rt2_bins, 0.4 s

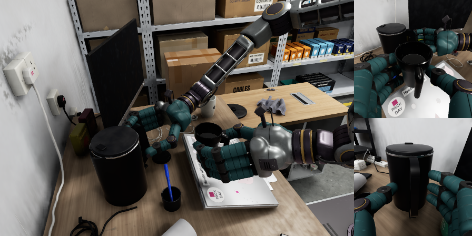R 991 -265 135, 81 56 -18, 58 -82 3, 79, tips 0 -55 232, 37 52 234, 0 52 235, -37 52 234. L 787 -108 201, 72 -60 -35, -64 -77 0, 57, tips 0 45 231, 37 -40 234, 0 -41 234, -37 -38 234. Camera 987 419 682, -16 -82 -55, -98 22 -4

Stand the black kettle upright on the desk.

0 116 119 141 126 133 127 136 128 130 128 128 128 128 128 129 128 128 129 128 128 128 128 128 128 128 201 128 128 128 128 128 128 128 128 128 128 128 128
